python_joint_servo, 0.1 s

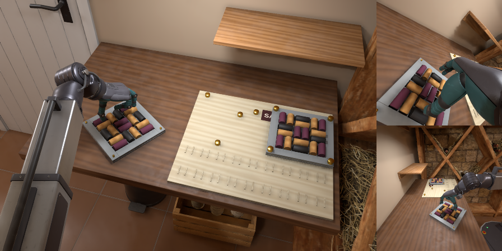R joints -1 96 177 -29 -72 54, 787 -67 946, 0 1 -100, 64 -77 0, 93, tips 15 -10 122, 23 103 119, 6 99 123, -9 31 78, -18 32 70. Torso joints 584. Base. Camera 42 -300 1725, 66 1 -75, 1 -100 0
arm.servo_j([-0.009, 1.667, 0.177, -0.503, -1.262, 0.947])
arm.gripper.move(0.093)
arm.move_thumb(0.015, -0.010, 0.122)
arm.move_index(0.023, 0.103, 0.119)
arm.move_middle(0.006, 0.099, 0.123)
arm.move_ring(-0.009, 0.031, 0.078)
arm.move_little(-0.018, 0.032, 0.070)
torso.move(0.584)
base.move(0.000, 0.000, 0.000)

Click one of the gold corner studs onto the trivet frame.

arm.move_index(0.023, 0.104, 0.119)
arm.move_middle(0.007, 0.105, 0.123)
